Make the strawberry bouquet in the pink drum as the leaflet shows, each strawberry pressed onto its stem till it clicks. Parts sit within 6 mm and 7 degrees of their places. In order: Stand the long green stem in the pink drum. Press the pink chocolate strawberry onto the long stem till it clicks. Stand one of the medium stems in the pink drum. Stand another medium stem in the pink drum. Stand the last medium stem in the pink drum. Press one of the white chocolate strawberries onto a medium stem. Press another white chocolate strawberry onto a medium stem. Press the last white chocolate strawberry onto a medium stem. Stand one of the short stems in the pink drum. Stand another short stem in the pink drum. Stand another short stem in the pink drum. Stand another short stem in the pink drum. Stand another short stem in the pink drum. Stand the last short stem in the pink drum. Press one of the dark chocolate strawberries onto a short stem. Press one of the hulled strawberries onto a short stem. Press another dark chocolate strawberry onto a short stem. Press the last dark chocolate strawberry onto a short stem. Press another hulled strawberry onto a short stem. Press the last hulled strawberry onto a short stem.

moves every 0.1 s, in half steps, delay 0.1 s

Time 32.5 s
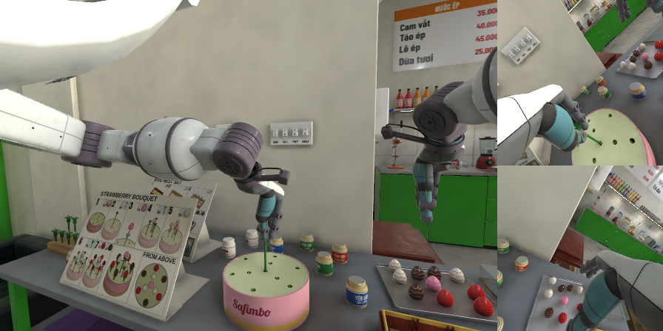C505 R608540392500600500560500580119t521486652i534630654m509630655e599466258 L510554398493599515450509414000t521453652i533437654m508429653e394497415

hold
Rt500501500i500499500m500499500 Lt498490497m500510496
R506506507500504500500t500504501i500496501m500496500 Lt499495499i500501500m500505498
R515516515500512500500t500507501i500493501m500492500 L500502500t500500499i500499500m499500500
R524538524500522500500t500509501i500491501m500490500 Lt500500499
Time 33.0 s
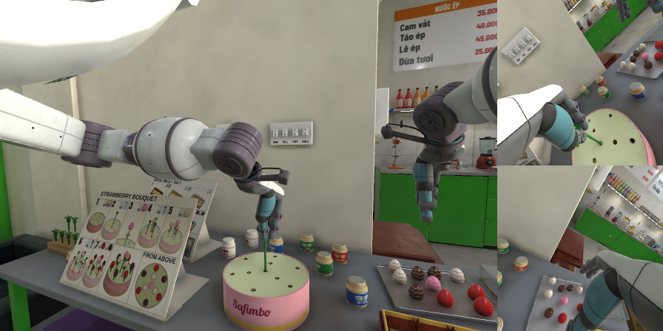C505 R609540392500600500561500579119t522488652i534628654m509629654e599466259 L510554398493599515450509414000t521453652i533437654m508428654e394497415

R529560529500530500500t500510500i500489500m500489500 Lt500501500i500499500m500499500
R532574530500536500500t500511500i500489500m500489500 Li500498500
R532576530500538500500t500511500i500489500m500489500e494520566 Lt500502500i500497500m500498499
R530576531500538500500t500511500i500490500m500489500e491522571 L500492500t500506500i500492500m500494500
R527576530500538500500t500511500i500489500m500489500e487528570 L500480500t500512500i500486501m500488500
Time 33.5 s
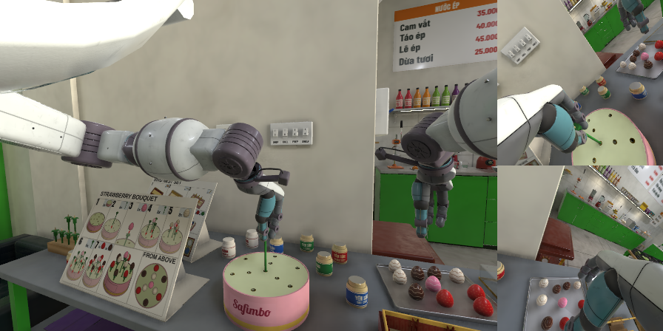C505 R616555399499600500580501560089t522503653i534612655m509613654e598471272 L510555398493599515450509414004t521455653i533435654m508427654e394497415

R524578524500538500500t500512500i500489500m500489500e485534569 L500466500t500512501i500486500m501488501
R521580521501536498500t500511500i500489500m500489500e483534565 L500458500t500508501i500488501m501493501
R515578515499530498500t500510500i500489500m500489500 L496450501t500503501i500493500
R509562510499520498500t500509500i500495500m500495500 L491434505m500501500
R504534505501510498500t500502500i500495500m500495500 L473418514500504500500m500502500e466452512
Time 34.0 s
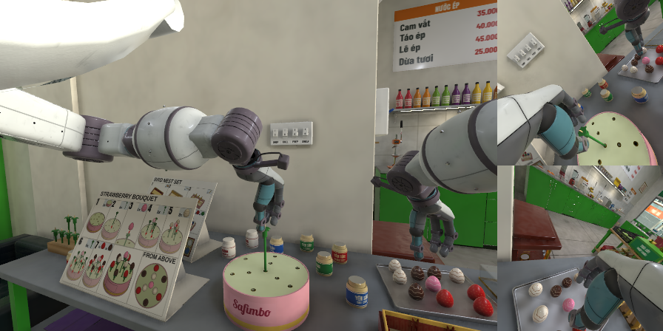C505 R623575405499600500595501531055t522520653i534595655m509596655e595480290 L509546398493599515450509414032t521468653i533418655m509414655e394493416

R499516498t500502500 L449416525498508501500e433446513
Rt500499500i500498500m500499500 L424424539498510499500e399450510
Rt500508499i500495499m500496499 L408442548496510499500e376464504
R498502501t500501500i500499500m500499500 L397464553496510501500e363476496
Rt500503500i500498500m500498500 L396476557496512501500e358480485
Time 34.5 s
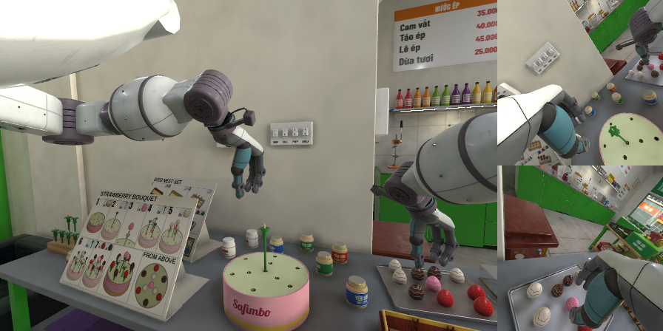C505 R623580406500600500596500527046t522524653i534590655m509591654e594482292 L495526406495599514444509417031t521468654i533416655m509416655e374481418

Rt500498500i500502500m500501500 L394486558496512501500e355484473
L393490556498510499500e356488462
L391494554498510499500e359488453
L391494554496510499500e368488447
L392494558496510501500e375486440
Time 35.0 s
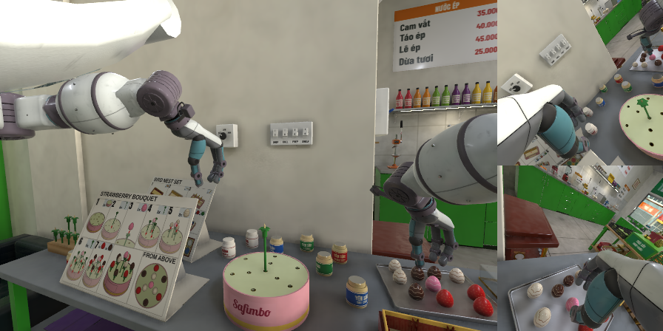C505 R623580406500600500596500527044t522526653i534590654m509590654e594482292 L467522420496599512436507424031t521468654i533416655m509416655e337477410

L394494558496510501500e384486436
L394494558498510499500e391484432
L393496556498510499500e401486431
L391496556496510499500e411486430
L391492556496510499500e422484431
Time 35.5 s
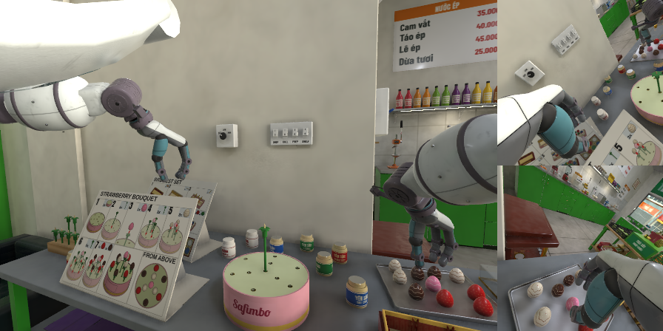C505 R623580406500600500596500527044t522525653i534590654m509590654e594482292 L438521435497599510429505430031t521468654i533416655m509416655e307473393

L391494556498510501500
L393496556498510501500
L394494558498510499500
L393496556496510499500
L393496556496510501500
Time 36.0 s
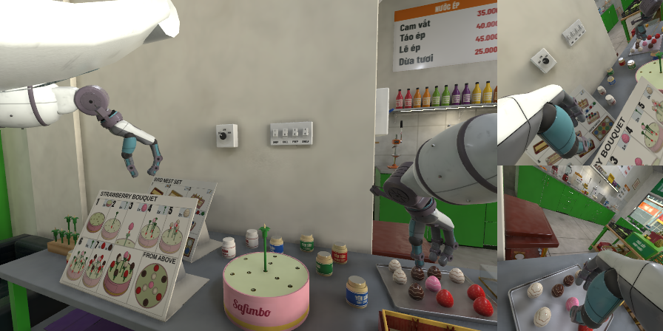C505 R623580406500600500596500527044t522525653i534590654m509590654e594482292 L407519451499600507422503438031t521468654i533416655m509416655e287470373

L393494556498512501500
L393494556498512501500
L391496556496510501500
L393498556496510501500
L394502558498510501500e493494490
